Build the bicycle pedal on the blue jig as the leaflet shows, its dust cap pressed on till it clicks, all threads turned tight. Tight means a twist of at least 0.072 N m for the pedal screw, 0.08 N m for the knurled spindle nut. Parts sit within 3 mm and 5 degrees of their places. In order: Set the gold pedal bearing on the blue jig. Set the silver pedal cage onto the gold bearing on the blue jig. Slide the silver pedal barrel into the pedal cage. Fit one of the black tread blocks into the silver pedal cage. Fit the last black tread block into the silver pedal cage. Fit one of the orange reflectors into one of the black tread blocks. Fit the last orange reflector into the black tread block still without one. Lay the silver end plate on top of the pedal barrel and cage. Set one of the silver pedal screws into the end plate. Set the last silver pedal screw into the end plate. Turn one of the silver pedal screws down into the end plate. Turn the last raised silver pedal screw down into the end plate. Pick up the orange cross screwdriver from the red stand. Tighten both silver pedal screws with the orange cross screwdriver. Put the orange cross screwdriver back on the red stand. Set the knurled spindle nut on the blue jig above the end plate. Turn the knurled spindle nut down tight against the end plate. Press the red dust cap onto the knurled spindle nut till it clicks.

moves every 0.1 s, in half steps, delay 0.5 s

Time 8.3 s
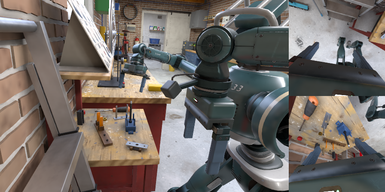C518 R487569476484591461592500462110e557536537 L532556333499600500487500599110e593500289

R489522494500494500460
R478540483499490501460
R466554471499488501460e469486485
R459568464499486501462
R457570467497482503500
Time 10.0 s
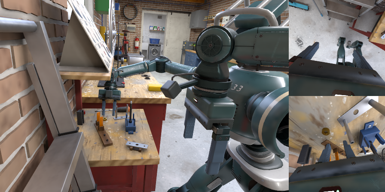C518 R460601464503588452600500505040e528539519 L532556333499600500487500599110e593500289

hold
hold
R500508503
R499518504501500499500
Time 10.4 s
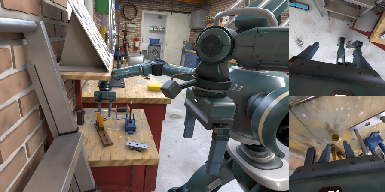C518 R455605469507586450599500514040e523543514 L532556333499600500487500599110e593500289

R499522504e492502491
R499520501
R499512501
hold
hold
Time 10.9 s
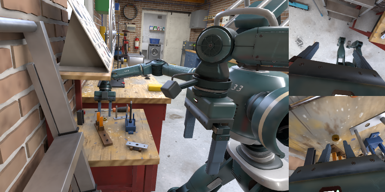C518 R455605469507586450599500514040e523543514 L532556333499600500487500599110e593500289

R500500500500500500460
hold
hold
hold
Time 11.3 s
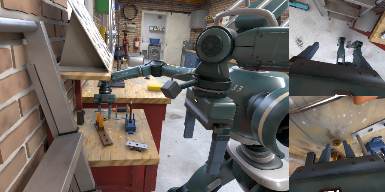C518 R455609470508587451599499514040e522544513 L532556333499600500487500599110e593500289

hold
hold
hold
hold
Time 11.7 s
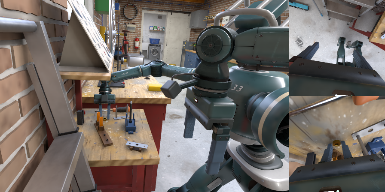C518 R455609470508587450599499514025e522544513 L532556333499600500487500599110e593500289

R503490497499500501500
R507478493500502503500
R517466478500504506500
R532458461497504508500
R546454447496504510500
R556454440494506508500
R560450441494506506500
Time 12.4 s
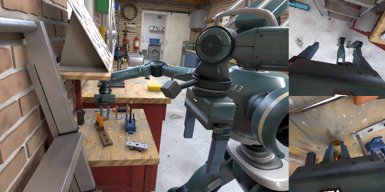C518 R455609470507586450599500514023e522544513 L532556333499600500487500599110e593500289

R560440447496504504500
R554428458
R550420471500500497500e521468510
R548420484502498493500
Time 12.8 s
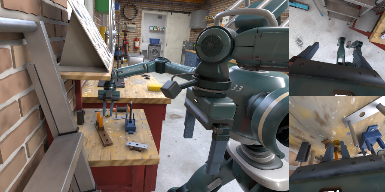C518 R462600462501586449599506511023e529539520 L532556333499600500487500599110e593500289

R548428495504494490500
R549452508504492490500
R546474516503492492500
R538492519503494492500
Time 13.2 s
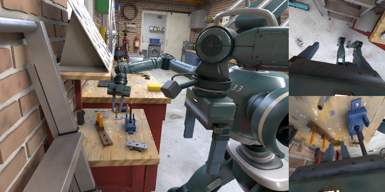C518 R474587451496585447599510507023e536535525 L532556333499600500487500599110e593500289

R524502516502494493500
R511506511
hold
hold
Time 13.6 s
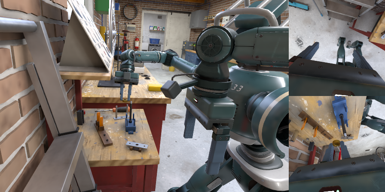C518 R484573450502586449599504511023e540530527 L532556333499600500487500599110e593500289

hold
R500504500
R500510500
R500514500
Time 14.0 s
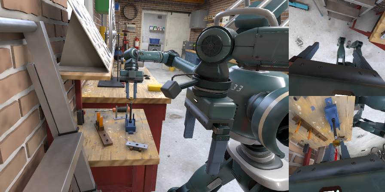C518 R490572453508586450599499514023e542531529 L532556333499600500487500599110e593500289

R500516500501500501500
R500520500
R500526500
R500542500
R500556500e497510500
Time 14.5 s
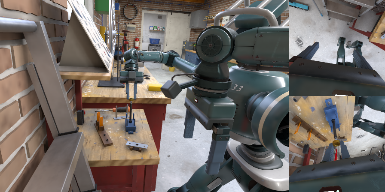C518 R490573453508586450599499515023e543531529 L532556333499600500487500599110e593500289

R500564500e497510500
R500564500e497510500
R500562500e492516497
R500554500e492516497
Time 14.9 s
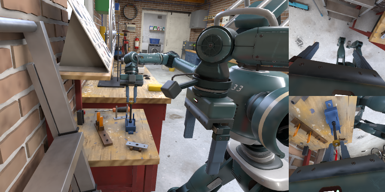C518 R490577453507587451599500515023e542533529 L532556333499600500487500599110e593500289

R500540500
R500524500
hold
hold
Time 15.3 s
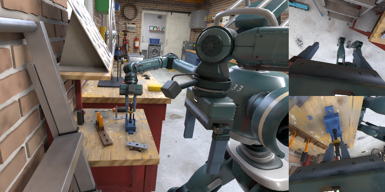C518 R490590453508587451599500515023e542535530 L532556333499600500487500599110e593500289

hold
R499502501501500499514
hold
hold
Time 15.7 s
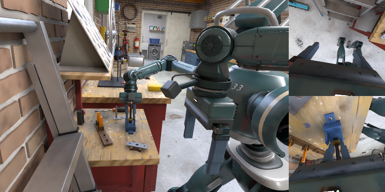C518 R491599453507587450599500515023e541538529 L532556333499600500487500599110e593500289

hold
hold
hold
R500488500
R500474500
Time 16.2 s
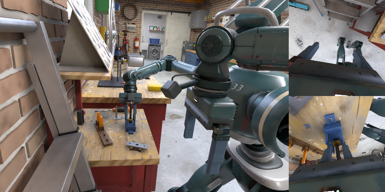C518 R490599453508587451599499515035e541538529 L532556333499600500487500599110e593500289

R500452500
R500434500
R500420500
R500418500
R501428499e501478496
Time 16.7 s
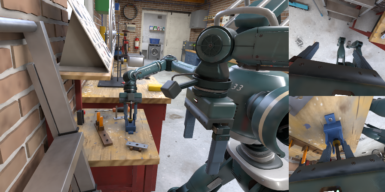C518 R490599453508587451599499515037e541537529 L532556333499600500487500599110e593500289

R500446500e503480497
R496468507500498503500e506486500
R491492517498492507540e507500504
R481514535498486513540
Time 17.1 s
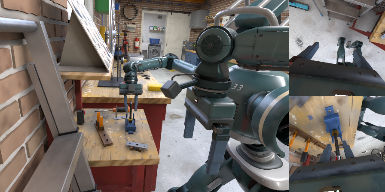C518 R490586453508587451599500515037e542535530 L532556333499600500487500599110e593500289

R474528553500482517540
R465538570503476523535
R461542577502472525500
R462542576504474524500
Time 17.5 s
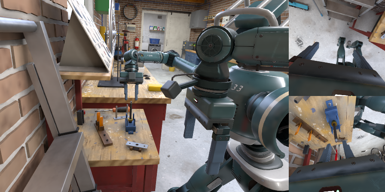C518 R490574454507587451599500515037e543531529 L532556333499600500487500599110e593500289

R468538567504476521500
R477528548503482517500
R487518524501488510500
R494510508
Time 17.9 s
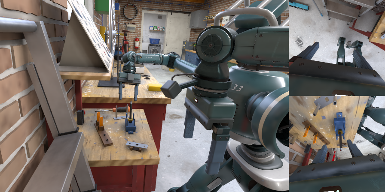C518 R485578464503587452595513528070e546534532 L532556333499600500487500599110e593500289

R497504503
hold
hold
R501504499500500494500
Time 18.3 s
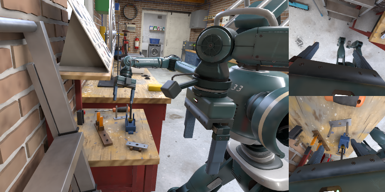C518 R478586478497588453586526544087e548538533 L532556333499600500487500599110e593500289

R500510497497500486500
R500520497496500473500e462492478
R500528500495500463500e451494470
R501528499493500462500e447498465
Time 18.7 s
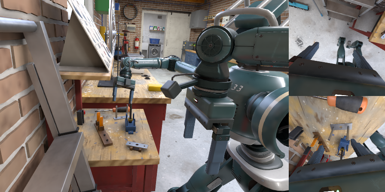C518 R477588479497588453584528547087e548539533 L532556333499600500487500599110e593500289

R501524499495500469500
R501522499497500480500
R500520500500500492478
R500512500
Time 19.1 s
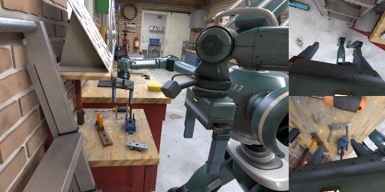C518 R477590479506587452587519546087e544538531 L532556333499600500487500599110e593500289

hold
R501502501
hold
hold
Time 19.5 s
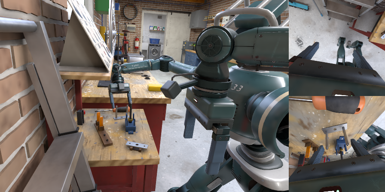C518 R477595479526582449589500546087e535538525 L532556333499600500487500599110e593500289

R500502500500500500493
R500502500500500500504
hold
hold
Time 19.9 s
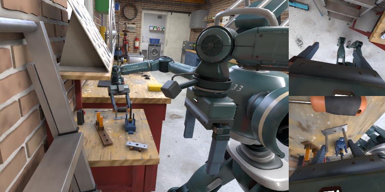C518 R477597479527582449589500546071e534539525 L532556333499600500487500599110e593500289

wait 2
R500498500500504500500
R503494500503510500500
R513486496507524496500
R526478489511538492500
R537468484513552490500
R547458479513560490500
R548448475513564490500
R546440472511566492500
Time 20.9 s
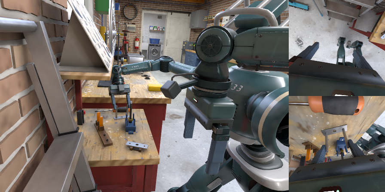C518 R478596479524583449591498541071e535539525 L532556333499600500487500599110e593500289

R540434469509566494500
R533432468507564496500
R523430466506564497500
R516430465506566500500e503476497
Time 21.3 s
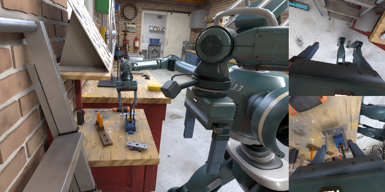C518 R486589475510586451599490502071e547538533 L532556333499600500487500599110e593500289

R505436462507568504500
R495444463506566509500
R485458464501564513500
R478468466501564516500
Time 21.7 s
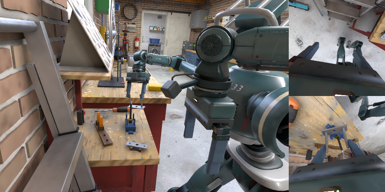C518 R494575469491590457589488455071e557538537 L532556333499600500487500599110e593500289

R475482469498558518500
R475494474497550520500e472456471
R483502486498536516500e479470478
R493504493498524510500e486482486
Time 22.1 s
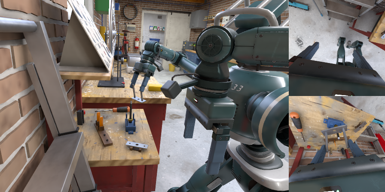C518 R495562461468590472558495418071e555532536 L532556333499600500487500599110e593500289

R497504497499512504500
hold
hold
hold
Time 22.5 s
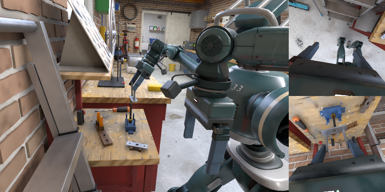C518 R489559455448585488521500402071e549523530 L532556333499600500487500599110e593500289

R500504500500498500500
R500510500
R500514500
R499518501
R499526501
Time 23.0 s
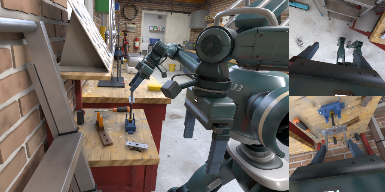C518 R489560454445583492514500401071e547520528 L532556333499600500487500599110e593500289

R500538500
R500554500
R500566500
R501572501
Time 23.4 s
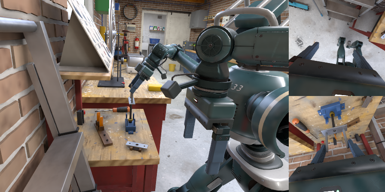C518 R489562454445583492515500401071e547521529 L532556333499600500487500599110e593500289

R501564501e494518503
R500546500e496508501
R501528499
hold
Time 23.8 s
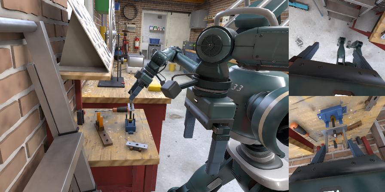C518 R488572455445583492515500401071e546524529 L532556333499600500487500599110e593500289

hold
R500502500500500500500
hold
hold
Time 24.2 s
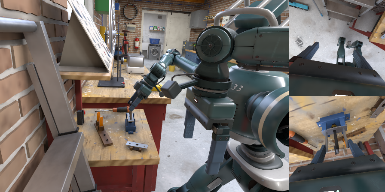C518 R489584455445583491515499401071e544528529 L532556333499600500487500599110e593500289

R500502500500500500512
hold
hold
hold
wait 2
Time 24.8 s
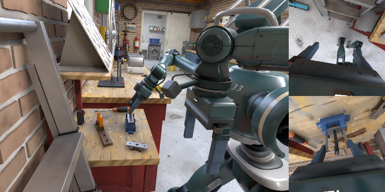C518 R489585454444583492515500401071e544529529 L532556333499600500487500599110e593500289

R500488500
R500476500
R499464501
R497462500500498500500
R485474496496488501500
R469494491491478503500
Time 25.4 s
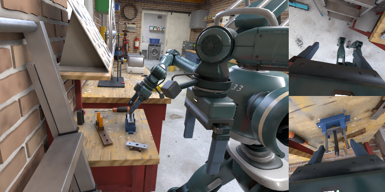C518 R489585454444583492515500401083e544529529 L532556333499600500487500599110e593500289

R446516485489468506500
R425530478487460510460e493516498
R414534475487458513460
R408532475488456514460
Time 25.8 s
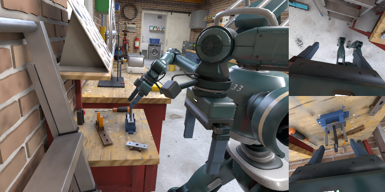C518 R488578454444583491515500401083e545527530 L532556333499600500487500599110e593500289

R406530475491456514468
R404522476494458517500
R403512475497458520500
R401506473500460520500
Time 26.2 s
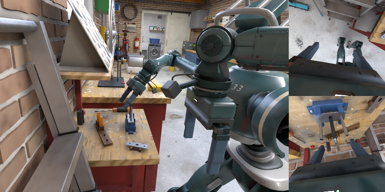C518 R478581451445579473537493407079e545531531 L532556333499600500487500599110e593500289

R401502470504462521500
R404500470507464521500
R411502472507466521500
R424504474505470520500
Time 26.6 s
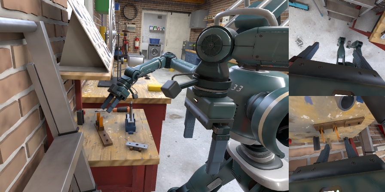C518 R458587446450571451565493424043e537533526 L532556333499600500487500599110e593500289

R448506481503476514500
R472506488501482510500
R489506494501492507500
R497502497
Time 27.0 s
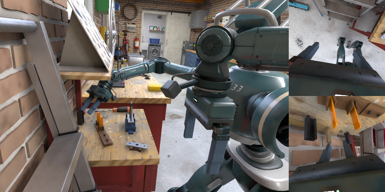C518 R437587440456565439583505445038e523541514 L532556333499600500487500599110e593500289

hold
hold
R500504500500500494500
R500508500502500487500
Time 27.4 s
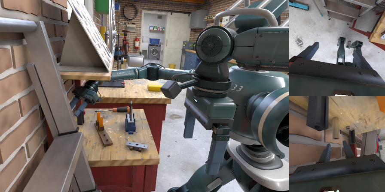C518 R425588436461562432591516462038e515548503 L532556333499600500487500599110e593500289

R499512501503500480500
R500516500505500473500
R500520500503500477500
R501522499502500487500
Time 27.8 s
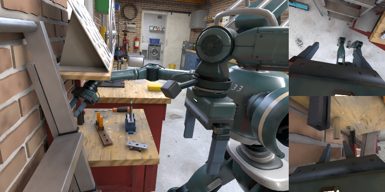C518 R424588436460562432591518463038e515549502 L532556333499600500487500599110e593500289

R501524501502500493500
R501520501
R499512501
hold
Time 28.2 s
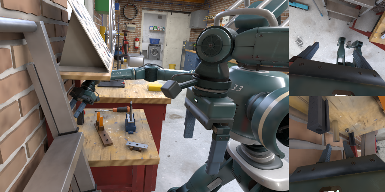C518 R424591436469568434593505463038e512548496 L532556333499600500487500599110e593500289

hold
R501500499500500500462
hold
hold
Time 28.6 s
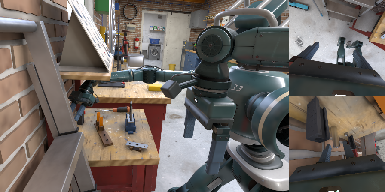C518 R424595436474571434593500463038e511550493 L532556333499600500487500599110e593500289

hold
hold
hold
hold
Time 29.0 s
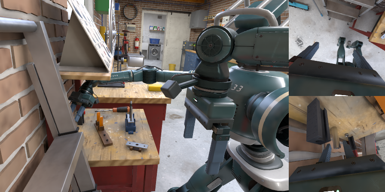C518 R424596436474571434593500463038e510550493 L532556333499600500487500599110e593500289

hold
R503494500500500503500
R511488497500498506500
R534482495498496510500
R557482492497494514500e536480574
R581482491498494516500
